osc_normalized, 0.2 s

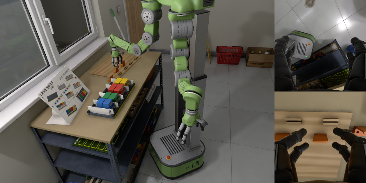R 303 -579 95, -2 4 -100, 70 72 1, 56, tips 18 -36 147, 18 36 147, -18 36 146, -18 -36 147. L 212 527 144, 0 0 -100, 97 26 0, 126, tips 18 74 147, 18 -74 147, -18 -74 147, -18 74 147. Base. Camera 667 1171 957, -24 -79 -56, -93 35 -10

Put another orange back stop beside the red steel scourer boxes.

[-0.169, -0.303, -0.017, 0.022, 0.025, -0.022, 0.11, 0.000, 0.000, 0.000, 0.000, 0.000, 0.000, 0.000, 0.000, 0.000, 0.000, 0.000, 0.000, 0.000, -0.003, 0.001, 0.000, 0.000, 0.000, -1.00, 0.000, 0.000, 0.000, 0.000, 0.000, 0.000, 0.000, 0.000, 0.000, 0.000, 0.000, 0.000, 0.000, 0.000, 0.000]
